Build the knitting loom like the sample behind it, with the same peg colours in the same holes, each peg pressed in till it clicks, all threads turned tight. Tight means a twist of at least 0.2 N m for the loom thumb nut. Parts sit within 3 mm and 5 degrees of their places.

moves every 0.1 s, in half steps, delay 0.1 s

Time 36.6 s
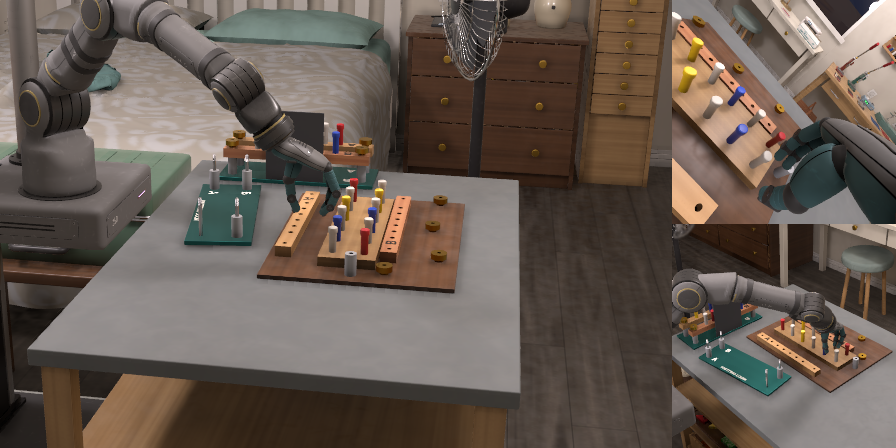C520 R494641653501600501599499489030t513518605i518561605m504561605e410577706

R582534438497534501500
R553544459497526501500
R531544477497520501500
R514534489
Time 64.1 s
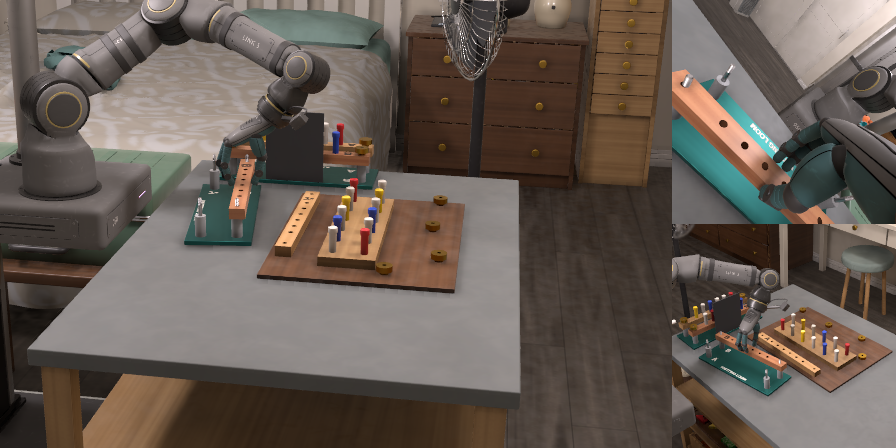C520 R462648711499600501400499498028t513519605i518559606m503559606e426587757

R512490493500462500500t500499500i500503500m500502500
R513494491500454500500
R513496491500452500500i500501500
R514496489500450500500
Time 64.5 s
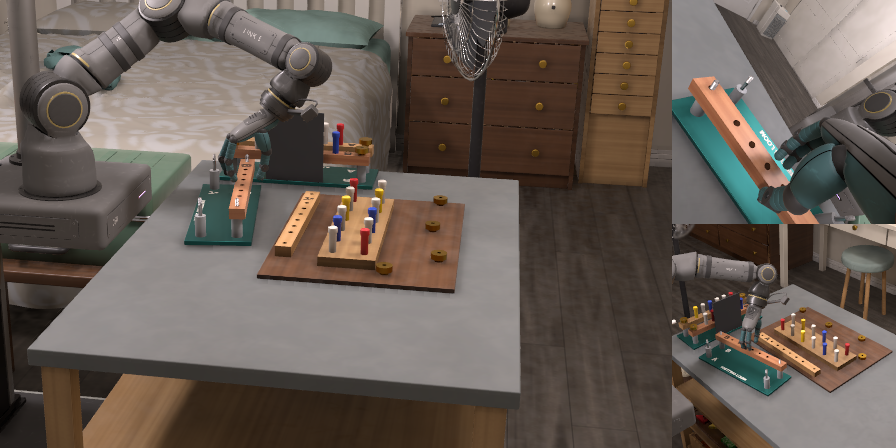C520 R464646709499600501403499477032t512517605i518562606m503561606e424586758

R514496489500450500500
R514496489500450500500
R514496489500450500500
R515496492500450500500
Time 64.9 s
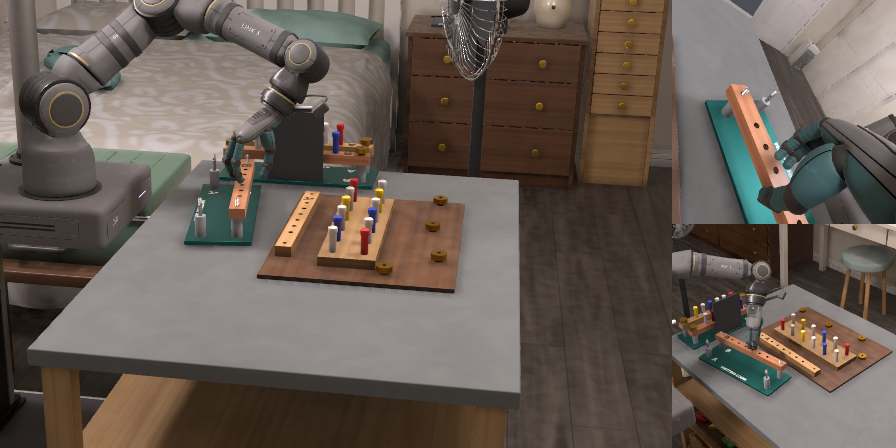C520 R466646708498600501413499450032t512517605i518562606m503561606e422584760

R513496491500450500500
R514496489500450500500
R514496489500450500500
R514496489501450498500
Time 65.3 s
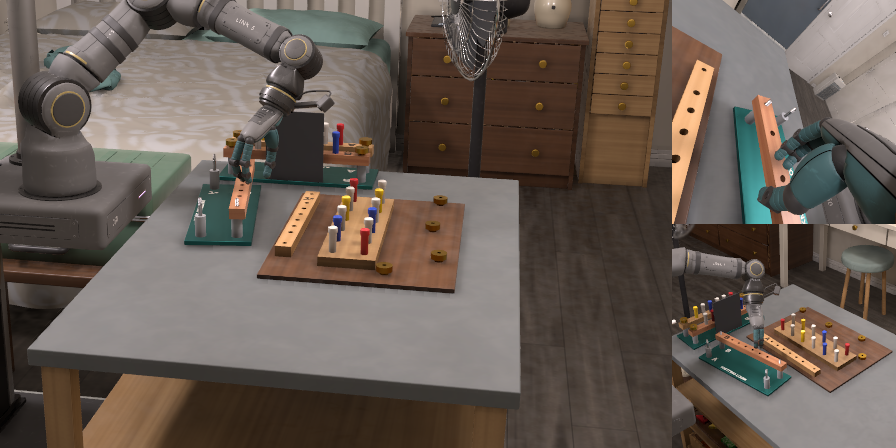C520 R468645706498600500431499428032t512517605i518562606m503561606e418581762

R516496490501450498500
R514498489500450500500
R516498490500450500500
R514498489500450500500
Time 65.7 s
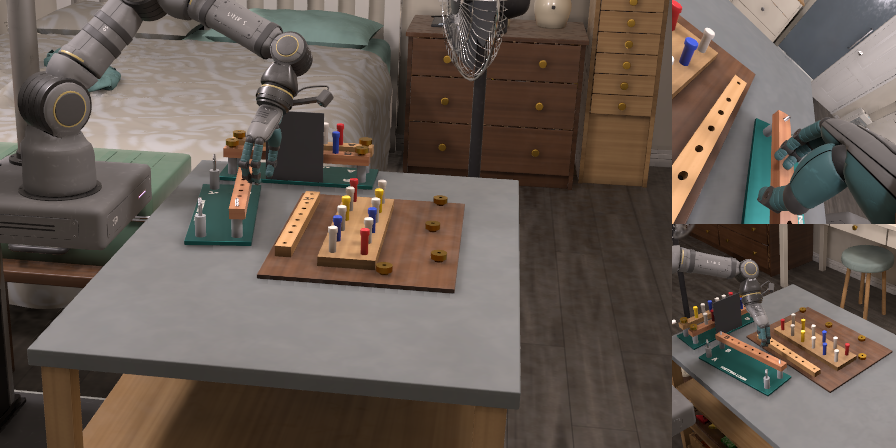C520 R471645705498600500454499411032t512517605i518562606m503561606e414577762

R514496489501450498500
R514496489501450498500
R514498489500450500500
R514498489500450500500
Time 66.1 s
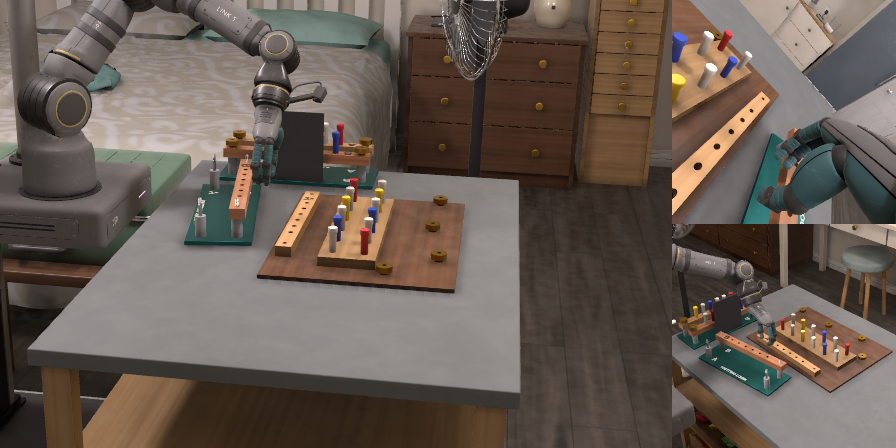C520 R473644703499600500481500402032t512517605i518562606m503561606e409573761

R514498489500450500500
R516496490501450498500
R516498490501450498500
R514498489501450498500
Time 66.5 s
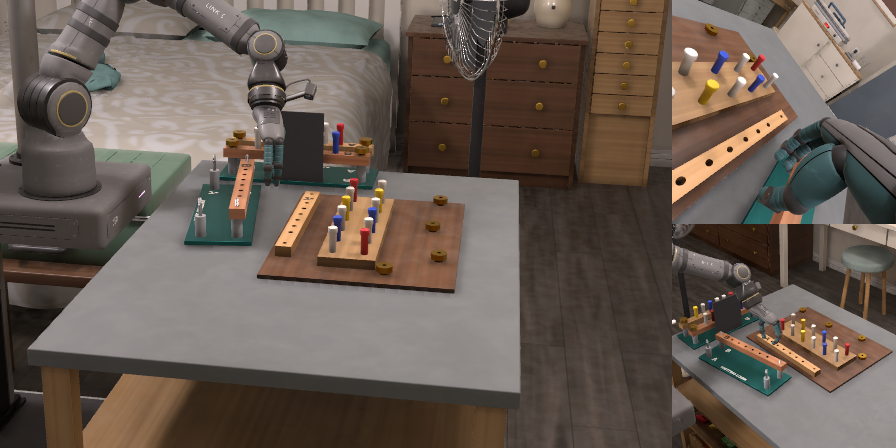C520 R476644701499600500510500400032t512517605i518562606m503561606e405569758

R514498489500450500500
R514498489500450500500
R514498489500450500500
R516496490501450498500
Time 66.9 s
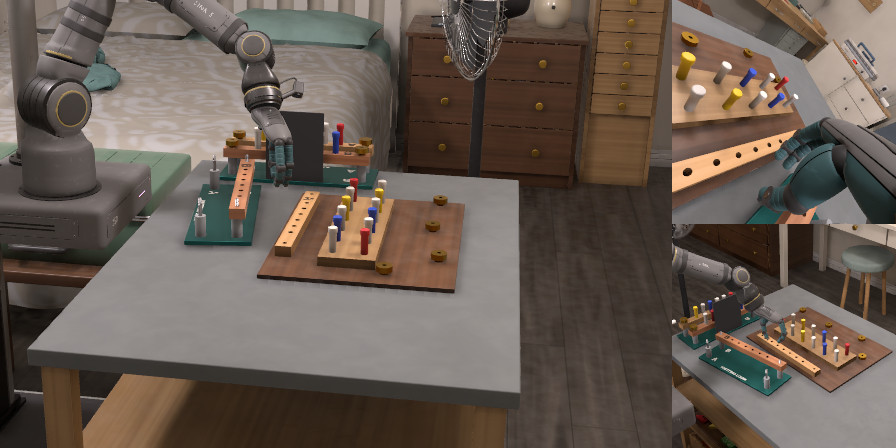C520 R478644700499600499538500407032t512517605i518562606m503561606e401565753

R514498489501450498500
R516498490501450498500
R514498489500450500500
R515498487500450500500
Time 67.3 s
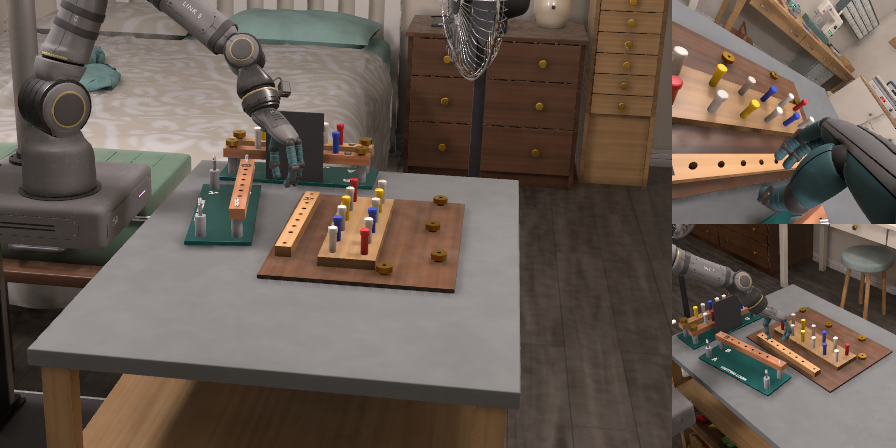C520 R480644698499600499562500422032t512517605i518562606m503561606e398563746

R517498488502450501500
R517498488503450499500
R516498490501450498500
R514498489501450498500
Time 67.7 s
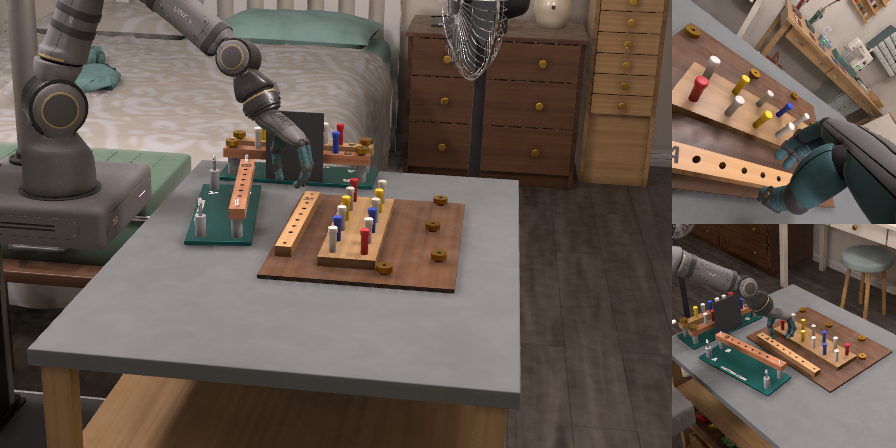C520 R483643697499600500582501442032t512517605i518562606m503561606e396562739

R514500489500450500500
R514500489500450500500
R513502491500452500500
R511504492501458498500
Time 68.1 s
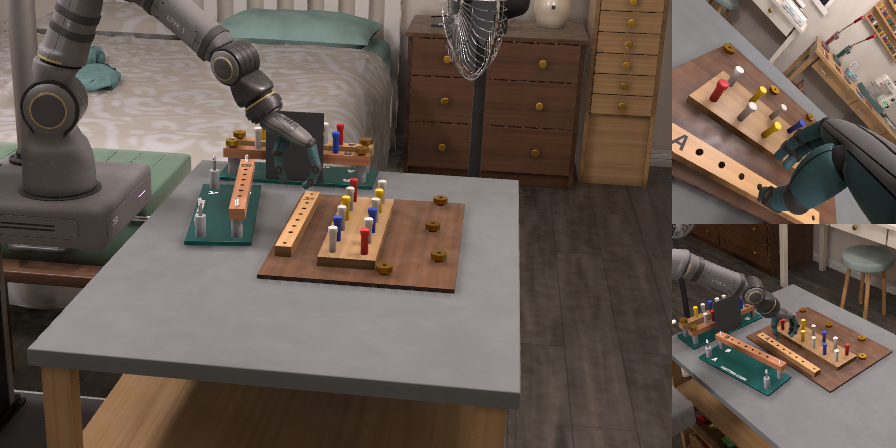C520 R485644695499600500594501467032t512517605i518562606m503561606e397562733

R507504495501468498500
R504504495500478500500
R503502499500488500500
hold
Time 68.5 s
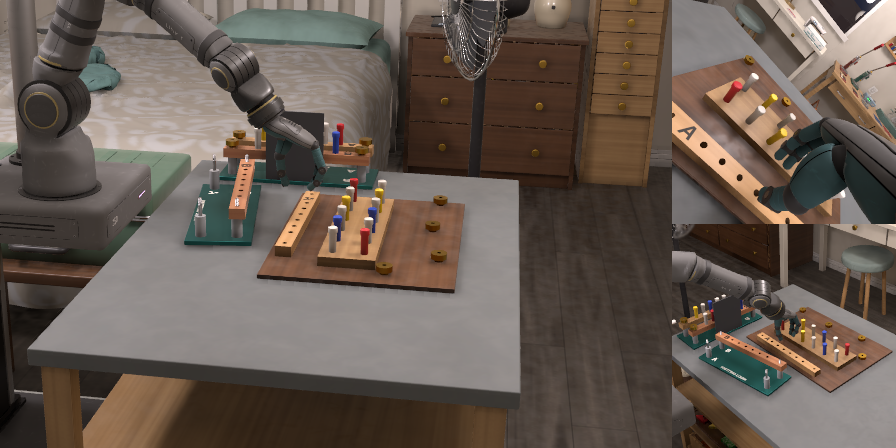C520 R487644694500600500599500484032t512517605i518562606m503561606e398563729

hold
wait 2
R501504498
R501518498e502518501
R501536498e502536501
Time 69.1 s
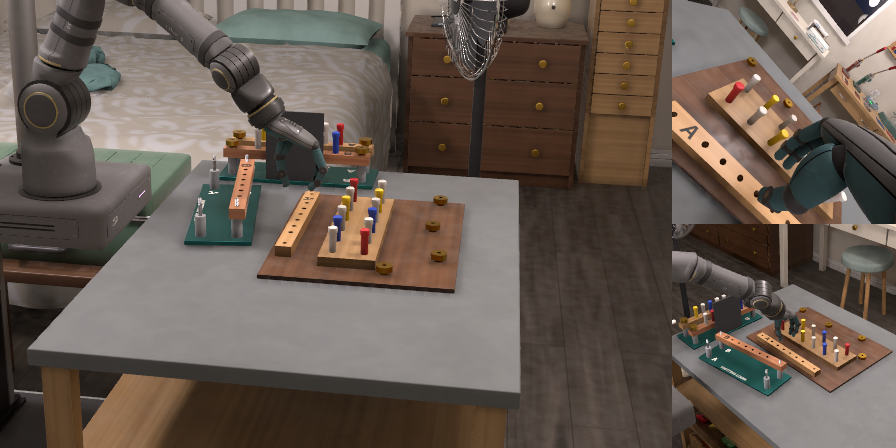C520 R487644694500600500599500486032t512517605i518562606m503561606e399563729

R500552500e501550503
R500554500e499554502
R500544500e499548502
R500526500e497532501
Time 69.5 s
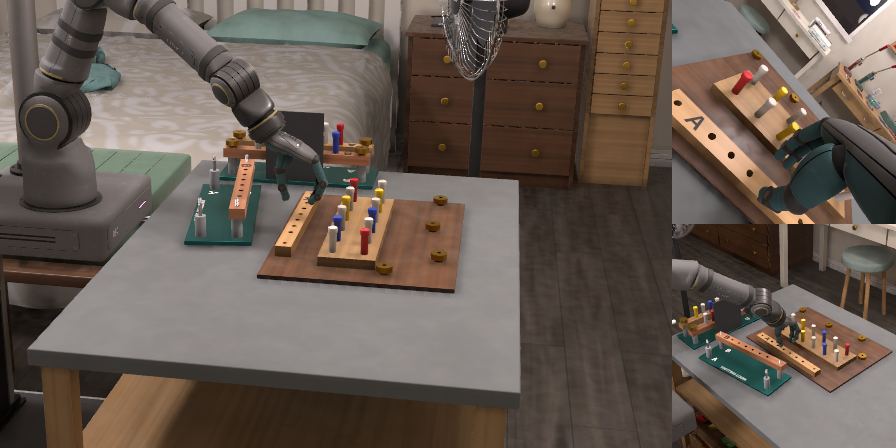C520 R487651694500600500599500486032t512517605i518562606m503561606e399570729

hold
hold
hold
R501512498t500503500i500496500m500496500
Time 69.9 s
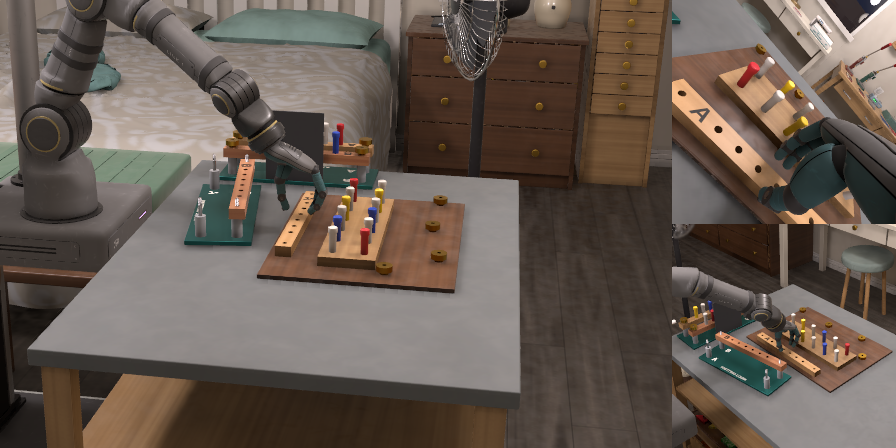C520 R487655694500600500599500486032t512517605i518562606m503561606e399574729

R501524498t500505500i500494500m500494500
R499532497t500505500i500494500
R499532497t500505500i500493500m500494500
R501522498t500504500m500499500
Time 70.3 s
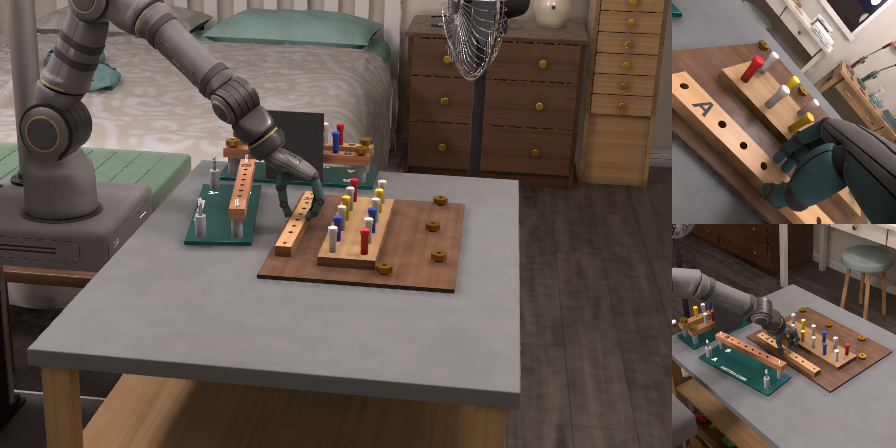C520 R487658694500600500599500486023t513521605i518557606m503557606e400574729

Rt500503499i499497499m500498499
Rt501508498i499496498m500498498
Rt501510498i499495498m500497499
Rt501510498
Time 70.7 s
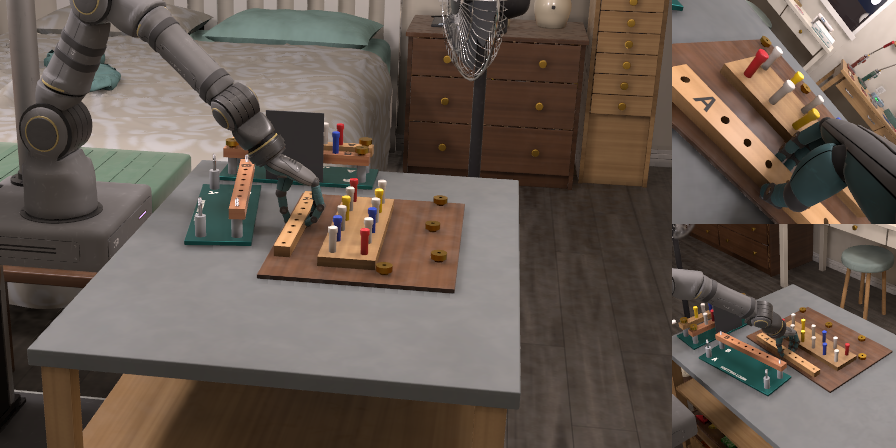C520 R487660694500600500599500486022t512521605i518555605m503556605e401575728

Ri500494499
Rm500496499
R498498499
R497478501
R492454503500498500500
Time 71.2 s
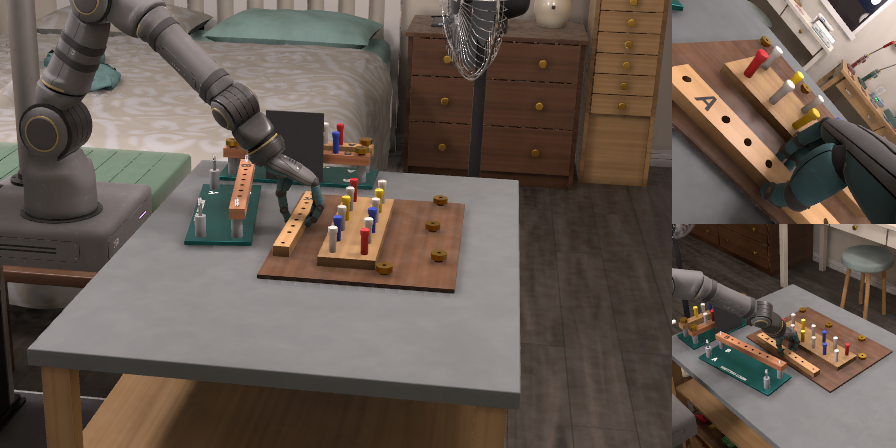C520 R487660694500600500599500486022t513521605i518555606m503556606e401575728

R475430510500496500500
R450420520500492500500
R417428533500490500500
R391444545500488500500
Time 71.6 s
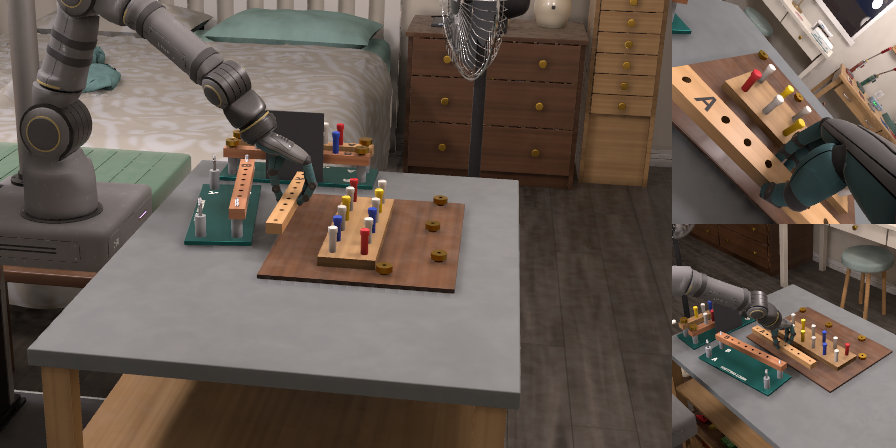C520 R482650696500600500599500488022t513521605i518555606m503556606e394572730

R374458552500486500500
R371466555502486501500
R380474550501488503500
R394480544501490503500
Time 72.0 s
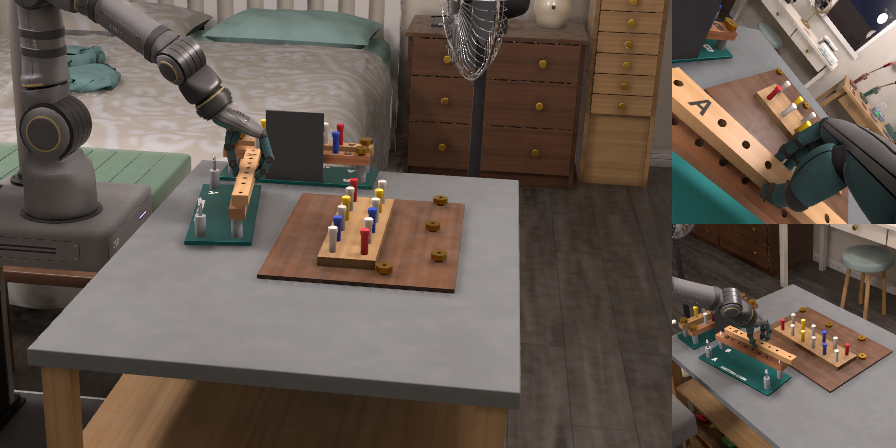C520 R462642705501600500600499496022t512521605i518555606m503556606e372569735

R418488535501492503500
R440494526501494503500
R463500515
R480504508500496500500
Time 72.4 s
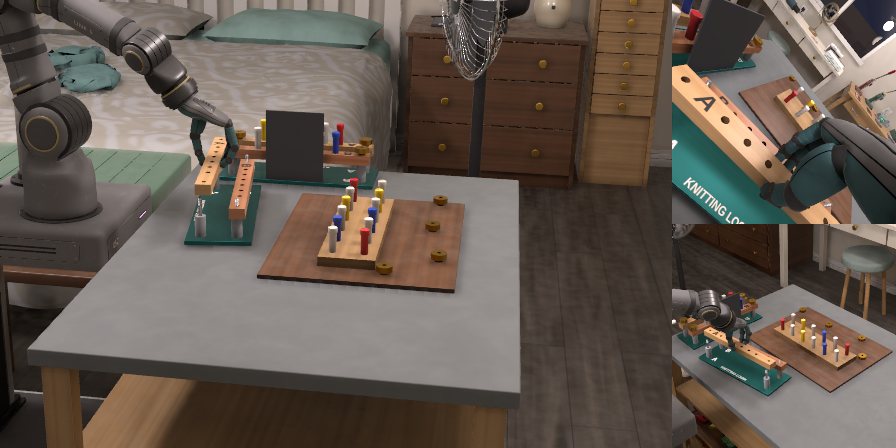C520 R448640710500600500600500500022t512521605i518555606m503556606e355572739

R492506503500498500500
R497504501
hold
hold
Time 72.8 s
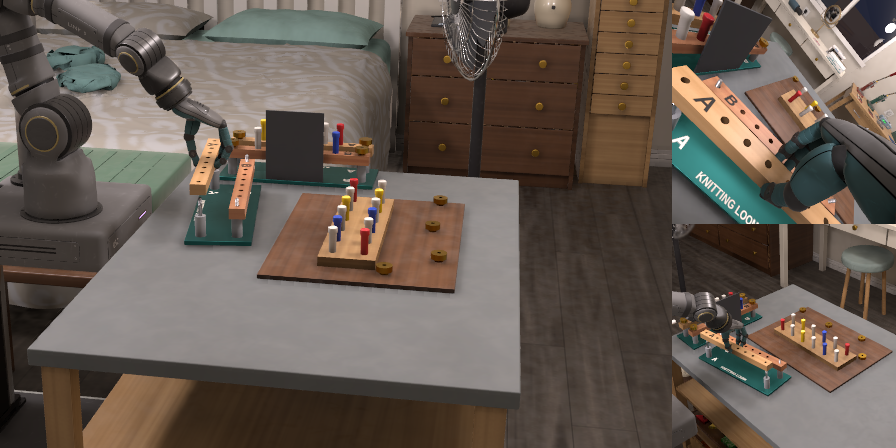C520 R447641711500600500600500501022t512521605i518555606m503556606e352573740

hold
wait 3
R504500497
hold
hold
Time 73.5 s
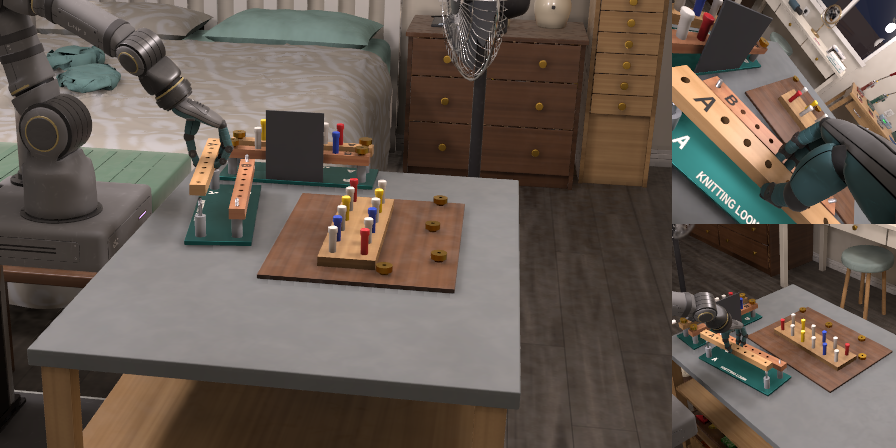C520 R447641711500600500600500501022t512521605i518555606m503556606e352573740

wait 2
R500500500
R500502500503498499500
R500506500
R500510500
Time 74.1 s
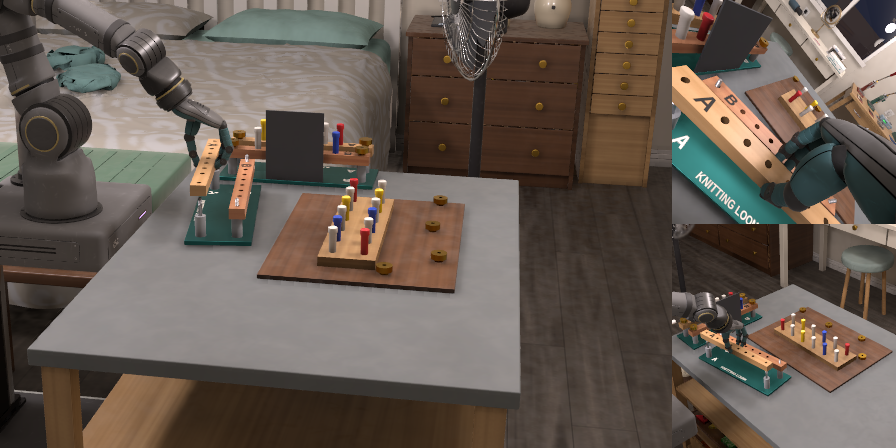C520 R447641711500600500600500501022t512521605i518555606m503556606e353573740

R501512498
R501512498
R501512498
R500514500
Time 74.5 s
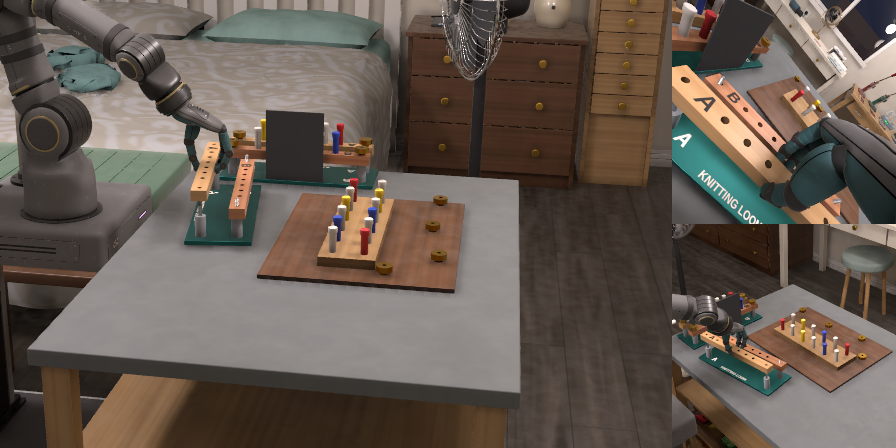C520 R447643711500600501600500502022t512521605i518555606m503556606e353573739

hold
R503508499
R503502499
hold
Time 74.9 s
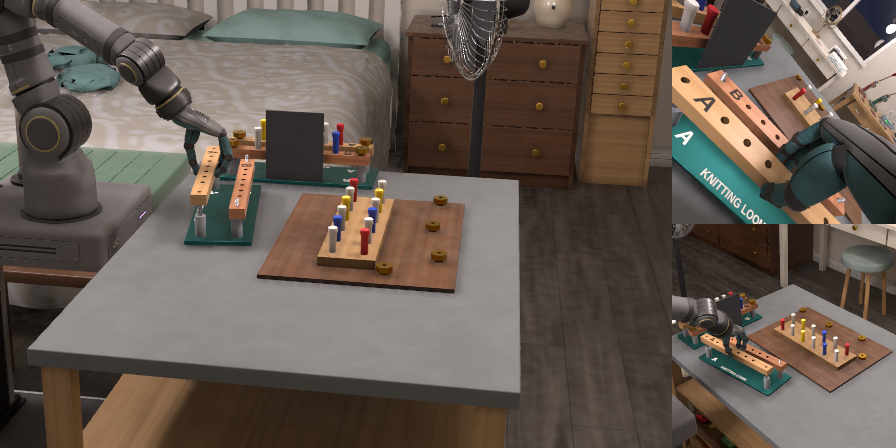C520 R447645711500600501600500502022t512521605i518555606m503556606e353573739

hold
R500500500
R500504500
R501510498500498500500
R501512498
R503514499
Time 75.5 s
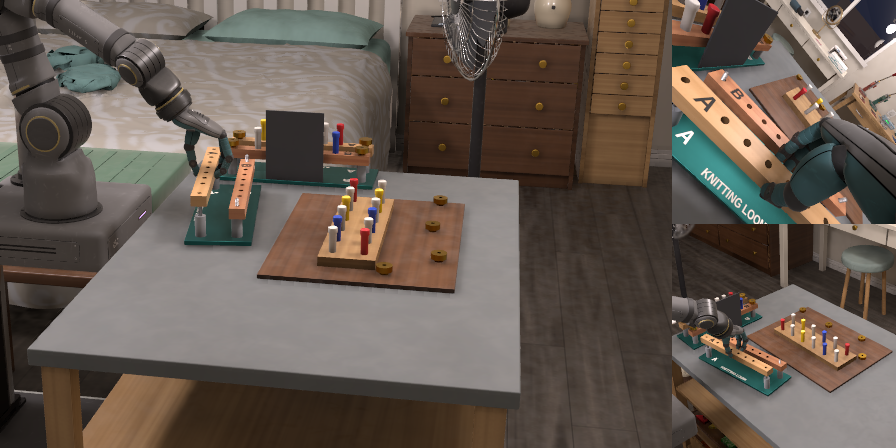C520 R446646711500600501600500502022t512521605i518555606m503556606e354573739

R503514499
R503516499
R500516500
R500516500
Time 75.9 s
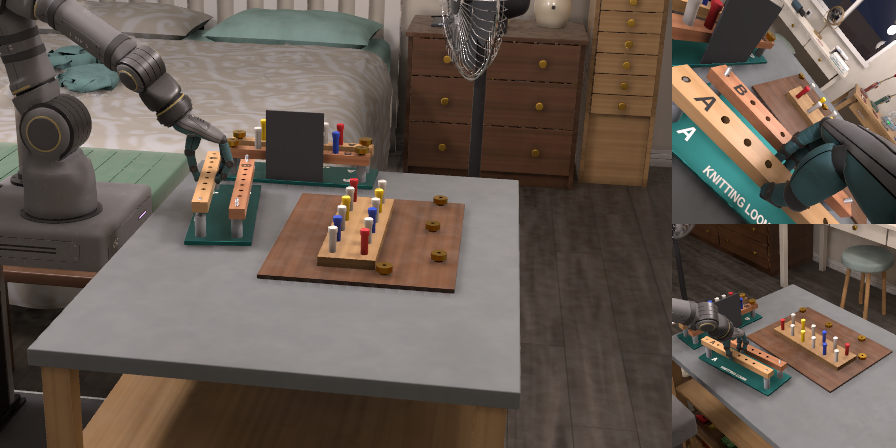C520 R447648711500600501600500503022t512521605i518555606m503556606e355572738

R500514500
R501512498
hold
hold
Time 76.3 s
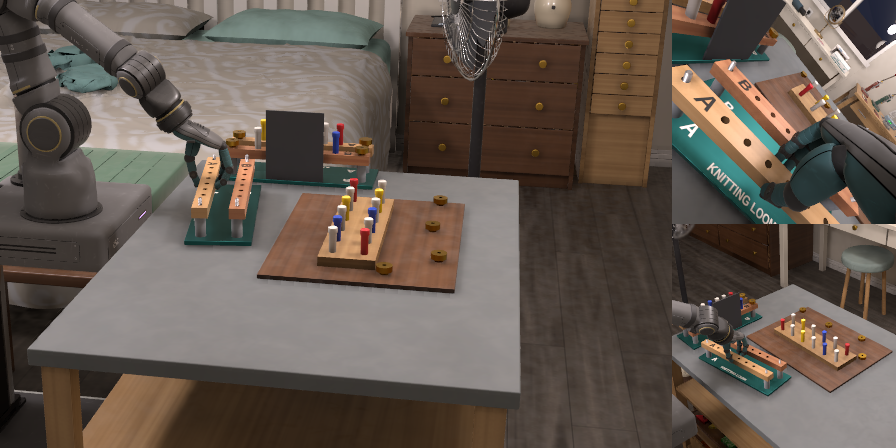C520 R447651711500600501600500503022t512521605i518555606m503556606e355572737

hold
Rt500507498i500495498m500498499
R503498499t500503500i500498500m500499500
Rt500499500i500501500m500501500
R503492499t500499500i500501500m500501500
R505480498t500498500i500502500m500502500
R515468496t500498500i500503500m500503500
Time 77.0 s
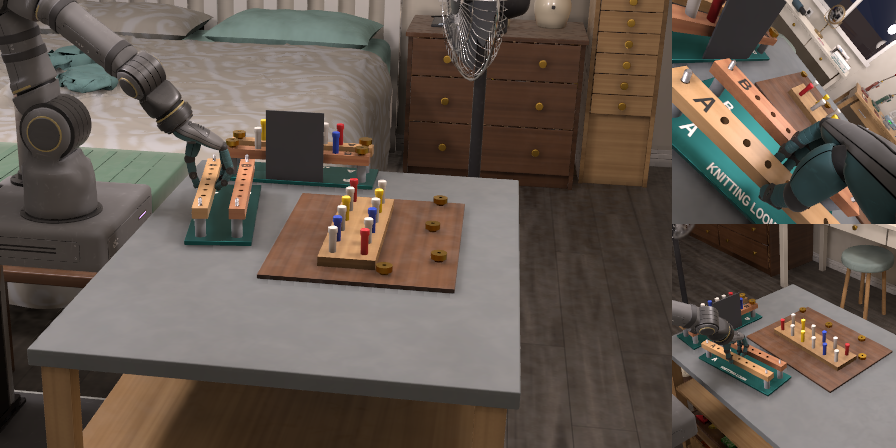C520 R447651711500600501600500503025t512519605i518556606m503557606e356572737

R542466492499502497500t500495500i500506500m500506500
R574472485500504496500i500506500
R605482480500506496500t500498500
R628492476500506496500i500501500
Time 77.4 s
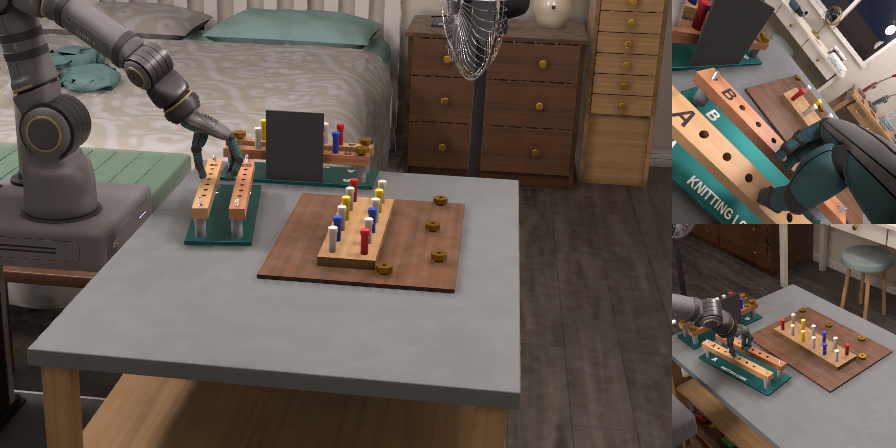C520 R452646710501600501600499502034t512515605i518562606m503562606e359571737

R639498475501506494500
R643500472499506493500t500501500
R643500472499508493500
R645500473499508493500
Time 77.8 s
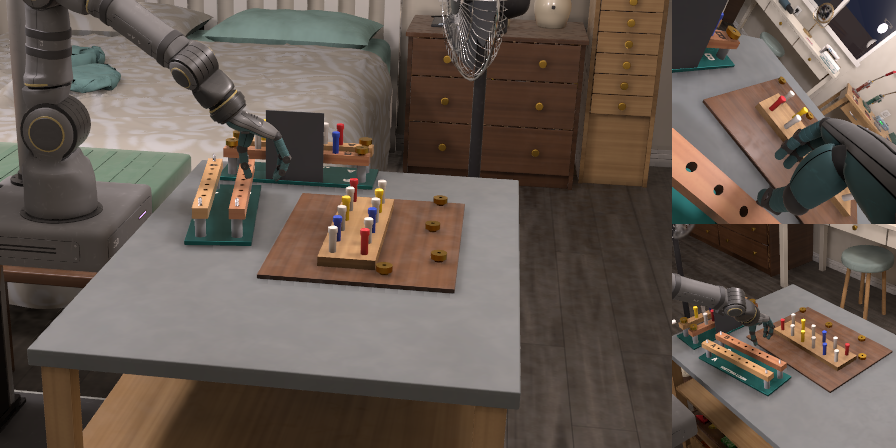C520 R473644706504600501600496498035t512515605i518563606m503563606e380569733

R645500473499508493500
R646500471499508493500
R644500470498506490500
R643500472498506490500
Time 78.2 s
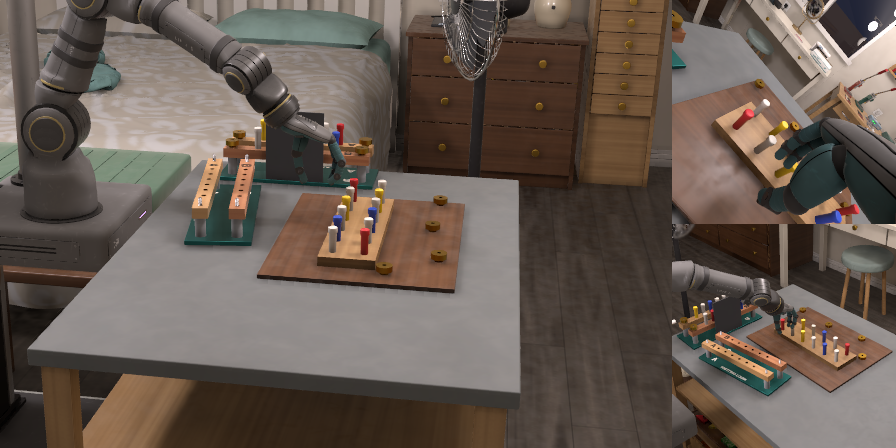C520 R497644701507600500600494494034t512516605i518563606m503563606e401574732

R643500472498508490500
R643500472499508493500
R637504471499508493500
R629508474499506493500
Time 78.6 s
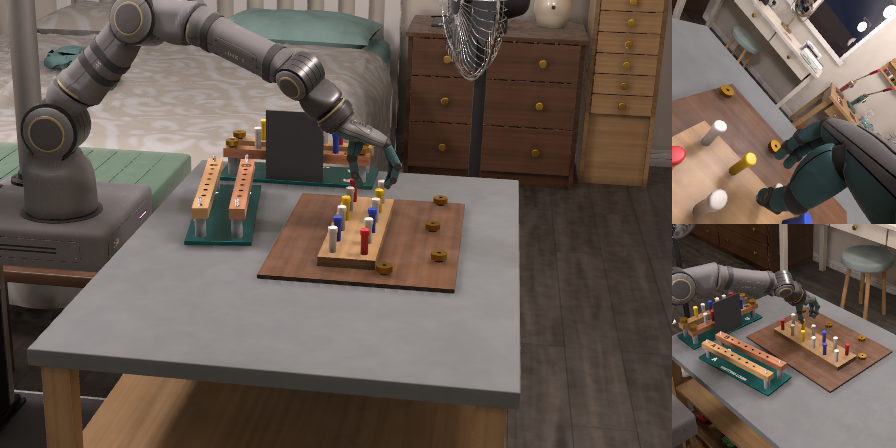C520 R521644697510599499599490491034t512516605i518563606m503563606e420586729

R604524480499506493500
R579540485
R549550491498504495500
R529550494
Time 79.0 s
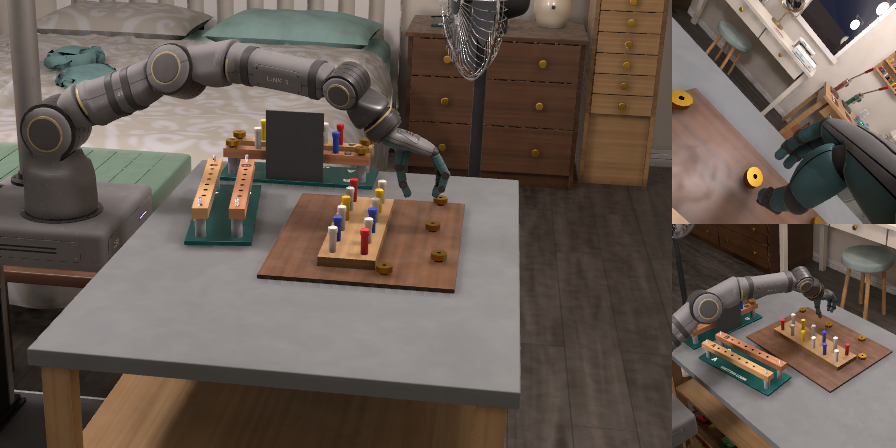C520 R539647693513599498598487487034t512516605i518563606m503563606e434608723

R515538496
R506526496501502498500
hold
R501506498
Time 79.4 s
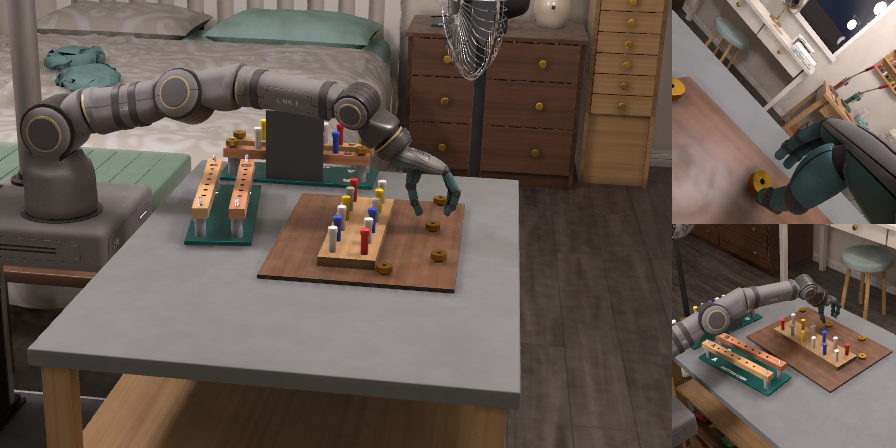C520 R543655693514599498598485486034t512516605i518563606m503563606e436616721

hold
hold
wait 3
R498498499
hold
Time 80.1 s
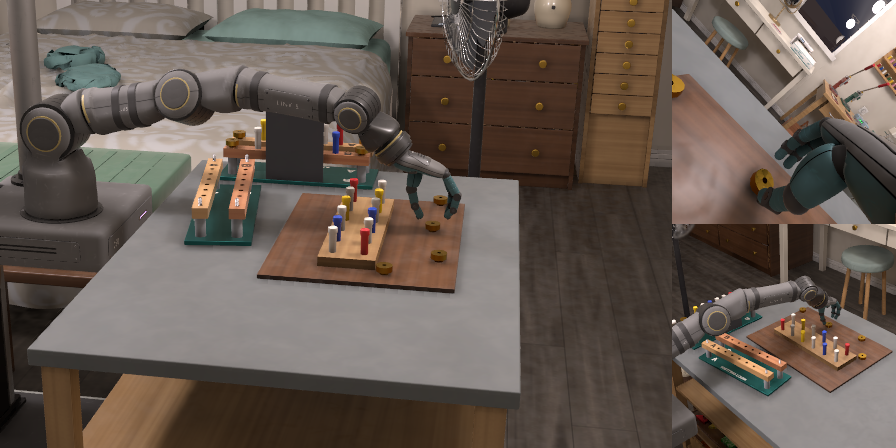C520 R543656693515599498598485486034t512516605i518563606m503563606e436616721

hold
hold
R497508501t500503500i500496500m501497500
R496518503t500506500i500493500m501494500
